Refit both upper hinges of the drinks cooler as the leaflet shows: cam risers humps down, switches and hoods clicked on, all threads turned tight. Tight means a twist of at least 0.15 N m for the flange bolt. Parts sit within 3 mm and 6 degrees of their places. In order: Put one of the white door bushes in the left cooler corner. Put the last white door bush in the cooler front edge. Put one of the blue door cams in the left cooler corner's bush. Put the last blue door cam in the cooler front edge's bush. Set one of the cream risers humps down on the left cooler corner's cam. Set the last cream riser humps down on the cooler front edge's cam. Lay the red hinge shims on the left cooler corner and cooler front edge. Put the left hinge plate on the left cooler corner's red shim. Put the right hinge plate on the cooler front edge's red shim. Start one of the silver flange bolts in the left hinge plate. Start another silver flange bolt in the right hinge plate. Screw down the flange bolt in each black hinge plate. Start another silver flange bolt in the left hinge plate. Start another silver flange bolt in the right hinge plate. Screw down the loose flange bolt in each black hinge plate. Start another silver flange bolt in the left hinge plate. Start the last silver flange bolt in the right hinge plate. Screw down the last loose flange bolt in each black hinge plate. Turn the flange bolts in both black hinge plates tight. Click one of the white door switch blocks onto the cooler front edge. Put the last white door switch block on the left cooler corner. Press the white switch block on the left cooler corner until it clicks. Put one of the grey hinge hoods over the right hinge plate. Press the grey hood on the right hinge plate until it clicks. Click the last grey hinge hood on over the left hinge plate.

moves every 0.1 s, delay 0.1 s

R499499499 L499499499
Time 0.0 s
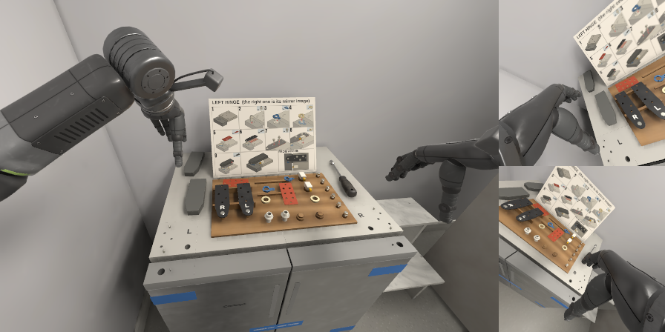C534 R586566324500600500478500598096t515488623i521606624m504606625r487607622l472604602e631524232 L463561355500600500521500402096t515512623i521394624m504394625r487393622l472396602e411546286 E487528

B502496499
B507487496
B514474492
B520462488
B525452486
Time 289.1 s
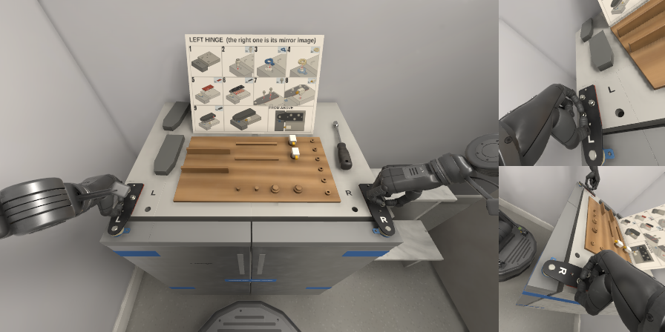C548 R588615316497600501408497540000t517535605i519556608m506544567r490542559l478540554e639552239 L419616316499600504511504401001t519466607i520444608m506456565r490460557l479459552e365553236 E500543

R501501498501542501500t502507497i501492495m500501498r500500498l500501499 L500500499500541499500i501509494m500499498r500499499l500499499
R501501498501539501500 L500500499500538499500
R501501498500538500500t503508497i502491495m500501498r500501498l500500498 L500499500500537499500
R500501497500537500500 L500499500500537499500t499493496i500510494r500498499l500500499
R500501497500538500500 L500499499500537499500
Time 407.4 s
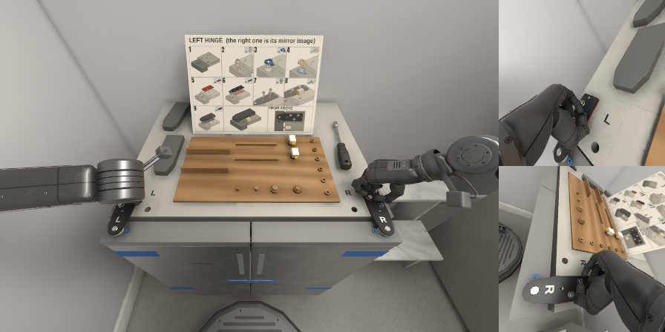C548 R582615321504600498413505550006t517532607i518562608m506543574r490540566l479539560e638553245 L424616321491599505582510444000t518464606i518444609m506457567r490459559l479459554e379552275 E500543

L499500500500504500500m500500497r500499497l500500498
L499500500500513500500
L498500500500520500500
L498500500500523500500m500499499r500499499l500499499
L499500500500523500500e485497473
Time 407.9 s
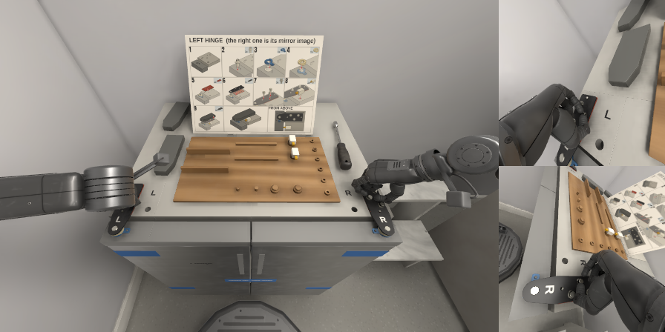C548 R582615321504600498413505550006t517532607i518562608m506543574r490540566l479539560e638553246 L424616321492599507570510430000t519464606i518444609m506457564r490459557l479459552e376552270 E500543

L499500501500523500500
L499500501500523499500m500499499r499499499
L500500502500523499500
L500500502501519500500
hold
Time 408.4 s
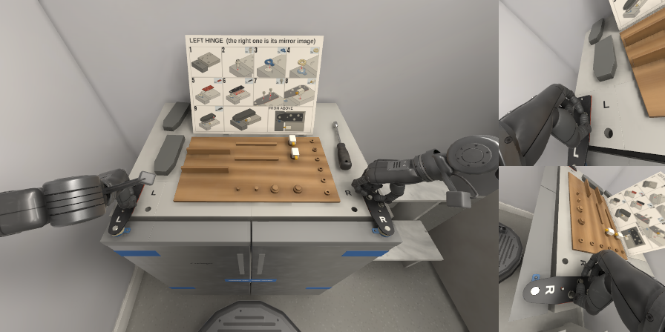C548 R582615321504600498413505550006t517532607i518562608m506543574r490540566l479539560e638553246 L424616322496599509536510407000t522464606i518444609m506455563r490457556l478458551e368552254 E500543

hold
hold
L501501501500506500500
L501500502500510500500t498475481i507526476
L500500501500509500500
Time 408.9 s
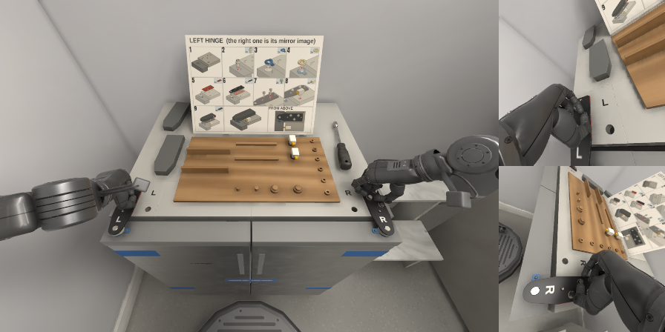C548 R582615321504600498413505550006t517532607i518562608m506543574r490540566l479539560e638553246 L424616322496599510529511405000t522464606i518444609m506455563r490457556l478458551e368552252 E500543

hold
hold
hold
L501501501500505500500
L501501502500510500500
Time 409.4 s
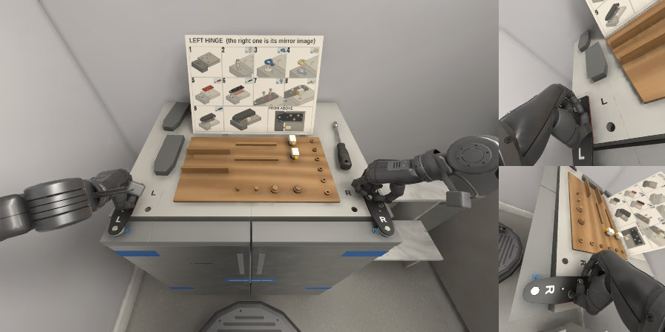C548 R582615321504600498413505550006t517532607i518562608m506543574r490540566l479539560e638553246 L424616322497599510522511403000t522464606i518444609m506455563r490457556l478458551e367553249 E500543

L500501501500509499500
L500501501
hold
hold
L500501501500505500500t497475480i507527475
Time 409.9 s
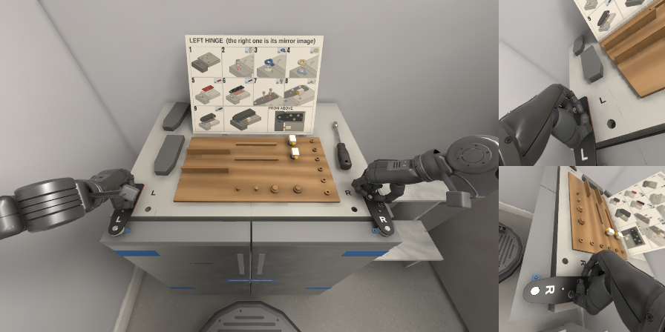C548 R582615321504600498413505550006t517532607i518562608m506543574r490540566l479539560e638553246 L424616322499599511514511402000t523464606i518444609m506455563r490457556l478458551e366553246 E500543

L500501501500510500500
L500501501500508500500
hold
hold
L500500501t499480487i505522483
L500499501499497500500t498493496i502509495
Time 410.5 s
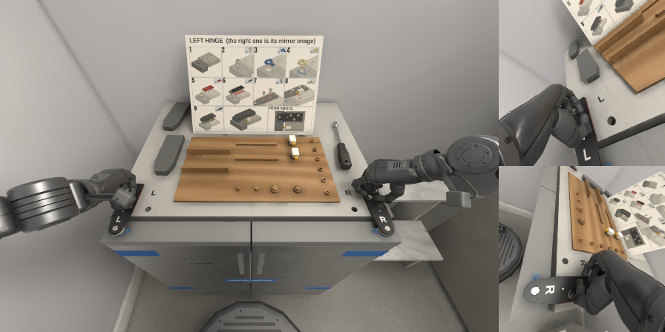C548 R582615321504600498413505550006t517532607i518562608m506543574r490540566l479539560e638553246 L424616322499599511505511401000t523464606i518444609m506455563r490457556l478458551e366553243 E500543

L500499500499479500500t500501500i500499500
L500498499499458500500t500501500e514493552
L500498499500445500500t500502500i499497500
L500498499500444501500t500503500i499496500
L501499499500461502500t498505500i499494499m500501505r500500503l500500503
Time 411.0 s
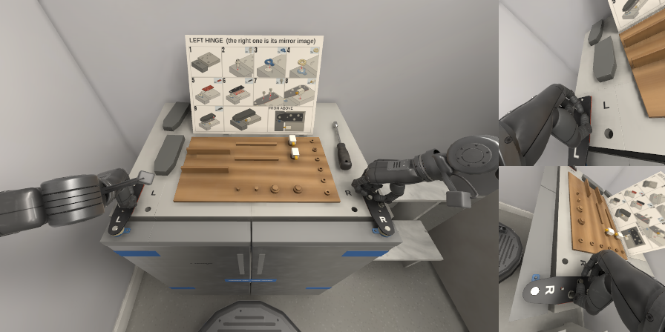C548 R582615321504600498413505550006t517532607i518562608m506543574r490540566l479539560e638553246 L424615321495600508558510419002t522466607i518442609m506455563r490457556l478458551e374551266 E500543

L500499499500482501500t497503500m500501506r500501504l500501503
Lt496501500m500500506r500502507l501502506
Lm500500506r500501504
Lm500500505r500500504l500500503
Lt499500500i500501500m500500502r500500502l500500502
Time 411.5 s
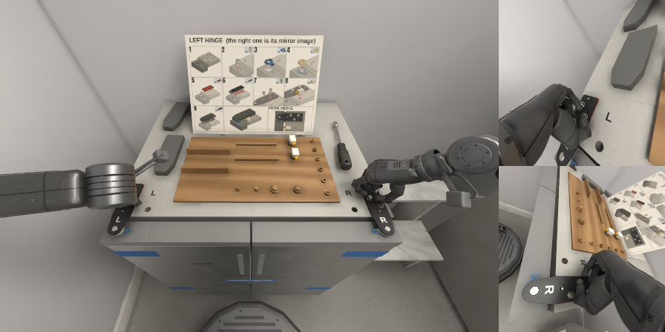C548 R582615321504600498413505550006t517532607i518562608m506543574r490540566l479539560e638553245 L424615321492599507576510436008t519469607i518437608m506456569r490459562l479460557e377552271 E500543

Lm500500502r500500502l500500502
L500500500m500500502r500500502l501501502
Lr500500502
Lr500501501
Lr500501501
hold
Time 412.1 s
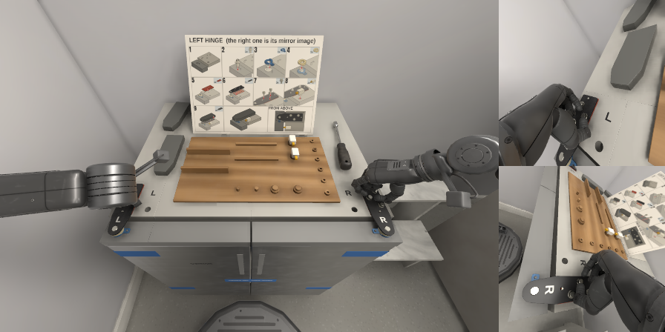C548 R582615321504600498413505550006t517532607i518562608m506543574r490540566l479539560e638553245 L424615321492599507576510436007t518469607i518437608m506456574r490460566l479461560e377552271 E500543

hold
L499501499500499500500e502498502
L499502499500497500500t500497500i501503500e503497504
Lt500495500i501505500
Li501506500
Lt500501500i500506500
Lt500502500i500506500
